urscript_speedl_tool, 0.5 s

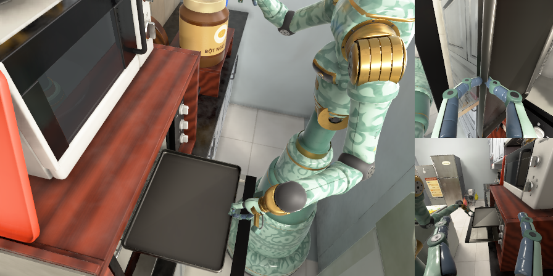R 107 332 819, -24 7 -97, -97 -1 24, 83, tips 0 -50 96, 0 49 97. L 106 660 331, -60 78 14, -76 -62 18, 1, tips 0 5 96, 0 -7 94. Camera 834, 5 75 66, 100 -6 0

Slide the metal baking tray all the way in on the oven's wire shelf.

speedl(in_tool([0.000, 0.002, 0.001, 0.00, 0.00, 0.00]), a=5) # right
rq_move(0) # right
set_thumb([0.000, 0.000, 0.000]) # right
set_index([0.000, 0.000, 0.000]) # right
speedl(in_tool([0.001, 0.166, 0.146, -0.02, 0.00, 0.00]), a=5) # left
rq_move(255) # left
set_thumb([0.000, 0.000, 0.000]) # left
set_index([0.000, 0.000, 0.000]) # left
